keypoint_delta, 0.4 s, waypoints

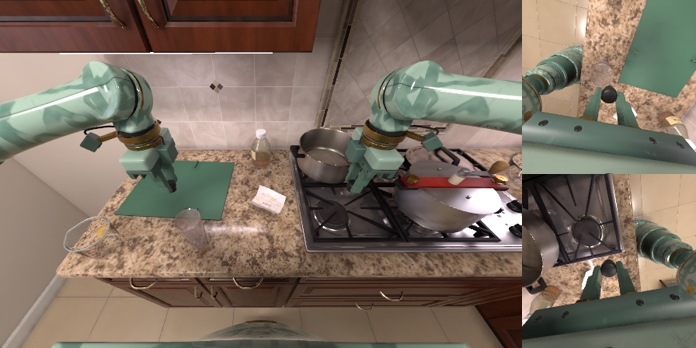R 225 313 284, -1 100 0, 0 0 -100, 26. L -223 313 282, 0 100 1, 0 -1 100, 26. Base. Head 0 45. Camera 596, 0 71 71, 100 0 0

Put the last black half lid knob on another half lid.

R499500500499500475499500527 L499500501500501474500501524 B499395500
